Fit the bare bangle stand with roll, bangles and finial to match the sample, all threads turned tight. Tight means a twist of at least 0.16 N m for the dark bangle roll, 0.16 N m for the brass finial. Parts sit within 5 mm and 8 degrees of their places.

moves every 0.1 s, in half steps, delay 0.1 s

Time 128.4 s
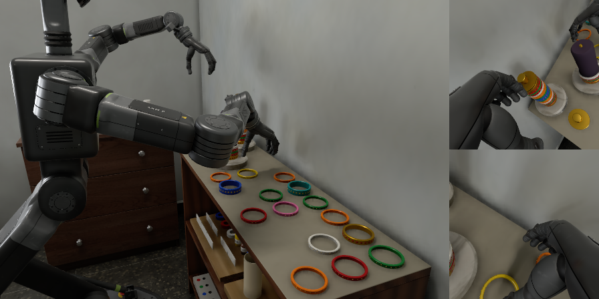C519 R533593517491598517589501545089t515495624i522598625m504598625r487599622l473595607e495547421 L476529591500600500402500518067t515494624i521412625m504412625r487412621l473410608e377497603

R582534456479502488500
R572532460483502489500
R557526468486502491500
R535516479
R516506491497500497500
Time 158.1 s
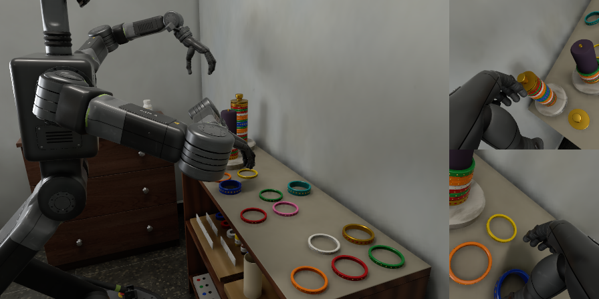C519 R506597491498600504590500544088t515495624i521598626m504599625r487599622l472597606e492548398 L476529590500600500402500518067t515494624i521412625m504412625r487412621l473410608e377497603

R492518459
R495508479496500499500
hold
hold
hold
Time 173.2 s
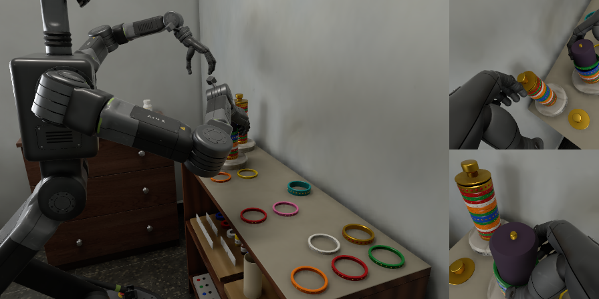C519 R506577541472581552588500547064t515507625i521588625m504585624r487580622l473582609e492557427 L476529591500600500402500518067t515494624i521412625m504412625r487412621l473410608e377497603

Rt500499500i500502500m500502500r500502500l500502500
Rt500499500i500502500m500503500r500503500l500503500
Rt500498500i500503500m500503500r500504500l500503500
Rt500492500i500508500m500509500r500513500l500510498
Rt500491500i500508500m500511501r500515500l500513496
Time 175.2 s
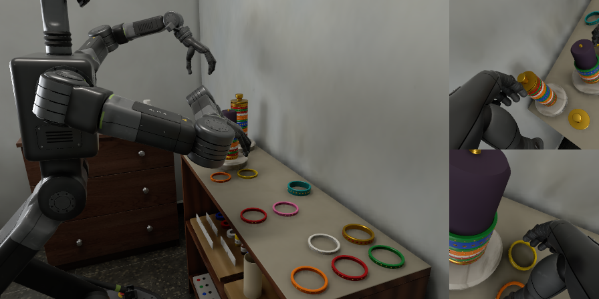C519 R504594516497599512600503507088t514495624i521599625m504599625r487599622l473598606e493552431 L476529591500600500402500518067t515494624i521412625m504412625r487412621l473410608e377497603

R462538454480522497500e507468522
R476522468488514498500e503480514
R487508483494506500500
R496500494
hold
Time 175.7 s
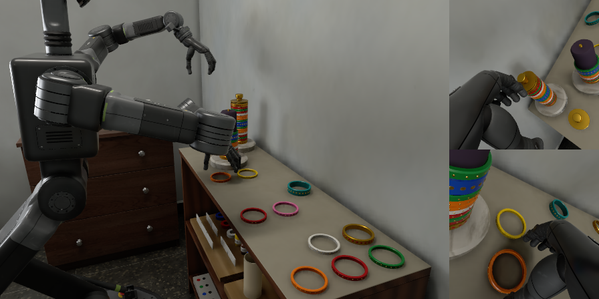C519 R497601508500600501600500493088t514495624i521599625m504599625r487599622l473598606e494548433 L476529590500600500402500518067t515494624i521412625m504412625r487412621l473410608e377497603

hold
R496520499t501505500i500494500m500495500r500496499l500495502e500496504
R495540496t501511500i500489500m500489500r500490499l500490503e502492507
R497544497t500511500i500488500m500488500r500489500e501494509
R499530497t500501500i499500500m501500500r500494500l499499500e500496506
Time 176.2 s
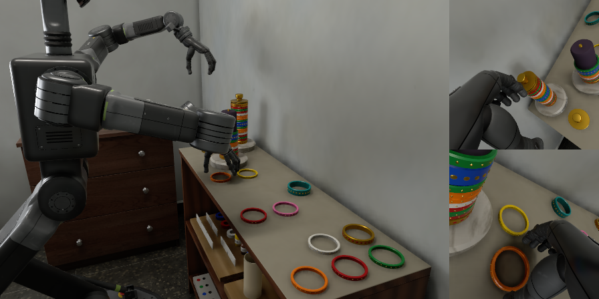C519 R497606508500600500600500493072t515503625i521590625m504591625r487592621l473588610e494547434 L476530590500600500402500518067t515494624i521412625m504412625r487412621l473410608e377497603

R501516498t500506500i500497500m500499500r500494500l499500499e499498504
Rt500509500i500495500m500498500r500495500l499500499
Rt500510500i500494500m500497500l499500499
Rt500509500i500493500m500497500l499502498
Rt501511500i500492500m500496500r500499500l499502498
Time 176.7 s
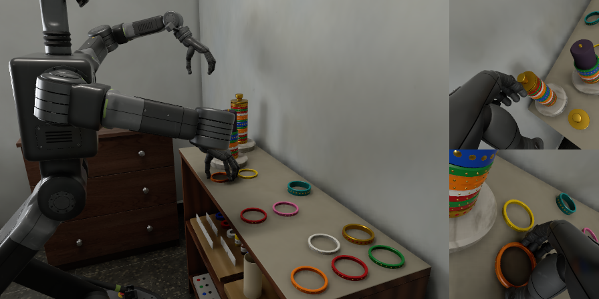C519 R497609508500600500600500493066t515507625i521588625m504588625r487583622l473582611e494546435 L476529590500600500402500518067t515494624i521412625m504412625r487412621l473410608e377497603

R497500497t501512500
R497478497500498500500t501514499i499491500m500496500r500499500e506476502
R499448497500496500500
R502418505500492500500t501516499i499489500m500496500r500499500
R503404510500488500500t501517499i500487500m501495500r500498500l500499500
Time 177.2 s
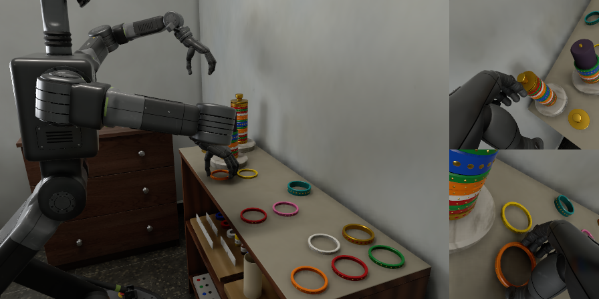C519 R497603508500600500600500495064t515508624i521588625m504586625r487582622l472584609e496540435 L476529591500600500402500518067t515494624i521412625m504412625r487412621l473410608e377497603

R504394518500480500500t501519499
R506392525500474500500t501520498i499486499
R506390530500470500500
R506390530500470500500
R507390528500470500500
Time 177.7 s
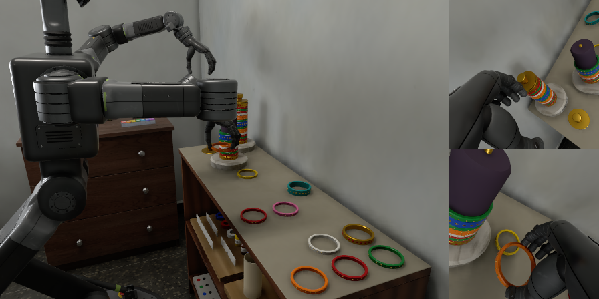C519 R498577514500600500599500515064t515508624i521588625m504586625r487580622l472583609e497524434 L476529590500600500402500518067t515494624i521412625m504412625r487412621l473410608e377497603

R508394531500470500500t502518499
R511402545502470501500t502517499i499487500
R513418562502472501500t502516499m500495499
R518444583500476500500t501516499
R520470595500480500500
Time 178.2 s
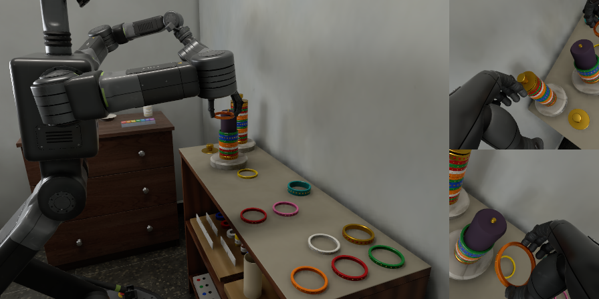C519 R501554526499600500592500539064t516508625i521588625m504586625r487580622l472583609e495512441 L476529590500600500402500518067t515494624i521412625m504412625r487412621l473410608e377497603

R518490583501486498500t500517499
R514496561503492499500
R506498530503496499500
hold
hold
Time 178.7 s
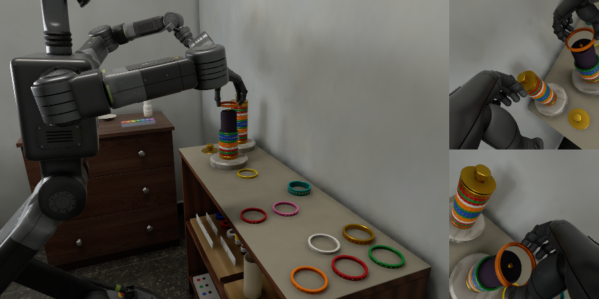C519 R505552543499600500588501547064t515508625i521588625m504586625r487580622l472583609e491512451 L476530591500600499402500518067t515494624i521412625m504412625r487412621l473410608e377497603

R500500496
hold
hold
R499516497e501516503
R499536497e503528503
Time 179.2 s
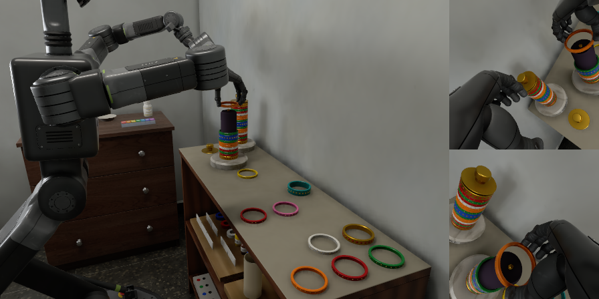C519 R505552542500600500588500547064t515508625i521588625m504586625r487580622l472583609e492513451 L476529591500600500402500518067t515494624i521412625m504412625r487412621l473410608e377497603

R499544497502500501500
R499540497506500502500
R500530496514500507500
R501526492525500513500
R504524489532500516500
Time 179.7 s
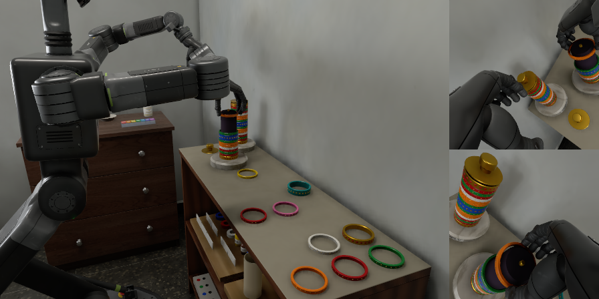C519 R505562543496600506588500547064t515508625i521588625m504586625r487580622l472583609e494521447 L476529591500600499402500518067t515494624i521412625m504412625r487412621l473410608e377497603

R504526489535500519500
R502528490537500520500
R503528491539500521500
R502530490537500520500t500518499
R503532492535500519500t500519498
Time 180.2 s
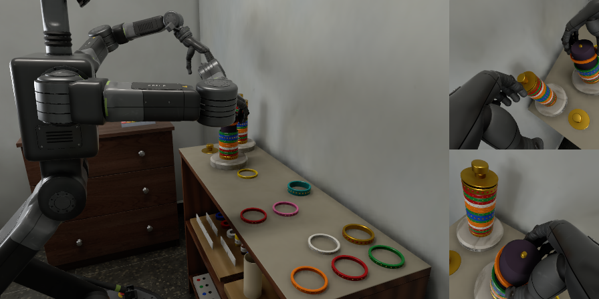C519 R505568542480591536588500547064t515508625i521588625m504586625r487580622l472583609e497536432 L476529590500600500402500518067t515494624i521412625m504412625r487412621l473410608e377497603

R500532494529500515500
R500528496520500509500t501519498i500487499
R500518496511500506500
hold
Rt501517499
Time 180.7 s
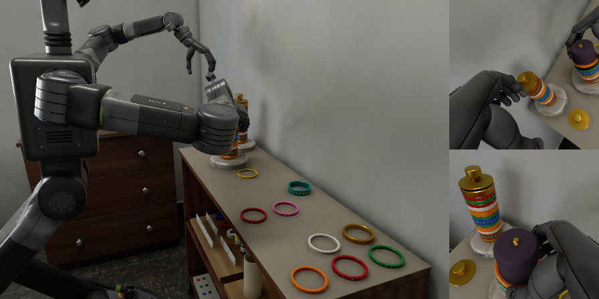C519 R505574542472581552588500547064t515508624i522588625m504586625r487580622l472583609e496544425 L476529590500600500402500518067t515494624i521412625m504412625r487412621l473410608e377497603

Rt501516499i499488500
Ri499489500m500496500
Rt501508500i499494500m500498500
Rt499500500i500499500m500499500
Rt500499500i500501500m500501500r500501500l500501500
Rt500499500i500502500m500502500r500502500l500502500
Rt500499500i500502500m500503500r500503500l500503500
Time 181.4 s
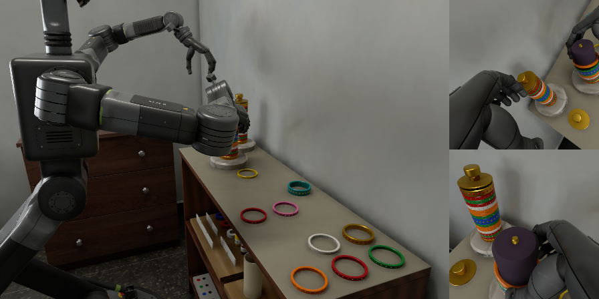C519 R506575542472581552588500547067t515505624i522589625m504587625r487581622l472583609e496544425 L476529590500600500402500518067t515494624i521412625m504412625r487412621l473410608e377497603

Rt500498500i500502500m500503500r500504500l500503500
Rt500492500i500507500m500508500r500513500l501508499
Rt500490500i500508500m500509501r500514500l500511497
Rr500512500
Ri499502500r500505500l500506497
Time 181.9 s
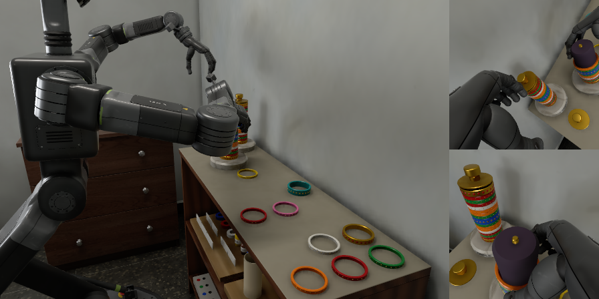C519 R505575542472581552588500547086t514496624i522598625m504597625r487596622l472595607e496544425 L476529590500600500402500518067t515494624i521412625m504412625r487412621l473410608e377497603

Rm500501500
Rl500502499
R506492485497500497500
R518482462489500494500
R530474435482502491500
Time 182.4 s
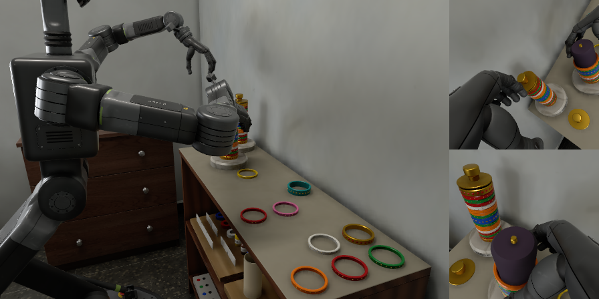C519 R507573539474583550588500547089t514495624i521599625m504598625r487599622l473597606e496543424 L476529591500600499402500518067t515494624i521412625m504412625r487412621l473410608e377497603

R537474411478502490500
R536484396480504491500
R533500386483506494500
R526514384487508495500
R523518385489508496500
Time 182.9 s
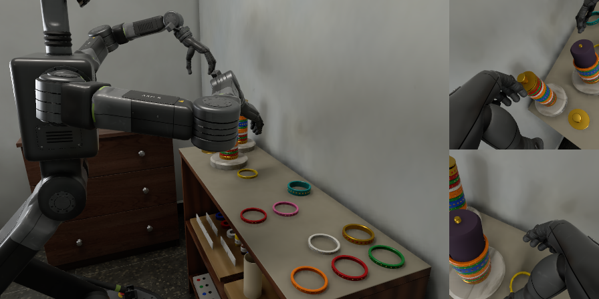C519 R516572514481591537590501543089t514495624i521599625m504598625r487599622l473597606e496536406 L476529590500600500402500518067t515494624i521412625m504412625r487412621l473410608e377497603

R523520385490508498500
R523522385490508498500
R523522385490508498500
R521522384488508498500
R523520385489508496500
